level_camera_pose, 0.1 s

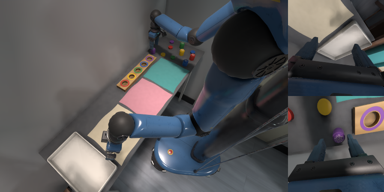R 74 677 944, 0 100 1, -58 1 -82, 60. L -141 589 155, -33 95 0, -2 0 -100, 94. Base. Camera 748, -1 83 56, 100 1 0
R519669486500600501442501418060 L465647289467595500498500400094 B500500500

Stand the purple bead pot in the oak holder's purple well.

R518672485500600500443500418060
